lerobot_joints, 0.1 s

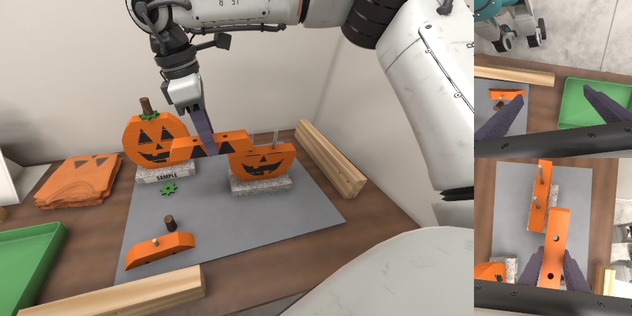R joints 124 22 -113 82 -61 98 162, 476 -163 237, -8 -20 -98, -94 34 0, 37. L joints -25 130 46 116 128 -86 49, 360 255 259, 0 0 -100, 0 100 0, 128. Torso joints 316. Base. Head -30 41. Camera 144 -42 494, 66 -38 -65, -50 -87 0
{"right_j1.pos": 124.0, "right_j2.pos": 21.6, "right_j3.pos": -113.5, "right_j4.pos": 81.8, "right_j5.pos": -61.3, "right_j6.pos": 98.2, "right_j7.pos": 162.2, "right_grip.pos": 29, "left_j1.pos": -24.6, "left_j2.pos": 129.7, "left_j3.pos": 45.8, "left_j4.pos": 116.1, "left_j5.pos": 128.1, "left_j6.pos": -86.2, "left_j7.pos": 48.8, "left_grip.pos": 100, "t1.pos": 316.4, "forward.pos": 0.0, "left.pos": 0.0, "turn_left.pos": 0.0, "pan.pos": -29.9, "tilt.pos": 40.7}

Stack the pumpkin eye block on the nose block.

{"right_j1.pos": 129.2, "right_j2.pos": 27.2, "right_j3.pos": -116.9, "right_j4.pos": 84.0, "right_j5.pos": -60.0, "right_j6.pos": 100.2, "right_j7.pos": 157.9, "right_grip.pos": 21, "left_j1.pos": -24.6, "left_j2.pos": 129.9, "left_j3.pos": 45.9, "left_j4.pos": 116.0, "left_j5.pos": 128.1, "left_j6.pos": -86.2, "left_j7.pos": 48.9, "left_grip.pos": 100, "t1.pos": 316.2, "forward.pos": 0.0, "left.pos": 0.0, "turn_left.pos": 0.0, "pan.pos": -29.8, "tilt.pos": 40.7}
